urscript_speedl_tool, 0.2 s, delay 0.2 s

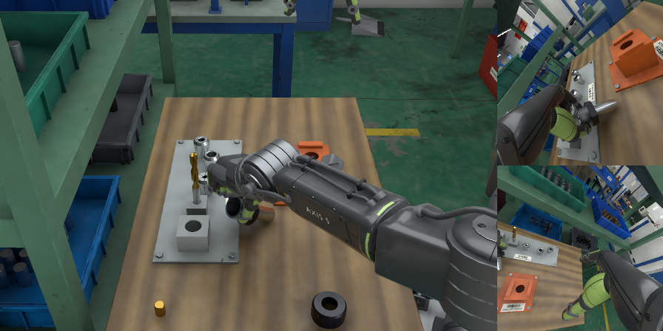R 125 350 872, 0 100 0, -92 0 40, 96, tips 15 -12 123, 23 106 124, 6 106 125, -10 40 66, -21 39 60. L -20 593 649, -17 98 12, 33 17 -93, 19, tips 17 -23 125, 15 -70 125, 6 -45 62, -10 -43 56, -22 -42 51. Base. Camera 655, 0 62 79, 100 0 0

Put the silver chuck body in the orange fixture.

speedl(in_tool([0.000, 0.000, 0.000, 0.00, 0.00, 0.00]), a=5) # right
rq_move(0) # right
set_thumb([0.000, 0.000, 0.000]) # right
set_index([0.000, 0.000, 0.000]) # right
set_middle([0.000, 0.000, 0.000]) # right
set_ring([0.000, 0.000, 0.000]) # right
set_little([0.000, 0.000, 0.000]) # right
speedl(in_tool([0.014, 0.017, -0.027, 0.06, -0.41, 0.52]), a=5) # left
rq_move(243) # left
set_thumb([0.000, 0.000, 0.000]) # left
set_index([0.000, 0.000, 0.000]) # left
set_middle([0.000, 0.000, 0.000]) # left
set_ring([0.000, 0.000, 0.000]) # left
set_little([0.000, 0.000, 0.000]) # left
set_base([0.000, 0.000, 0.00])
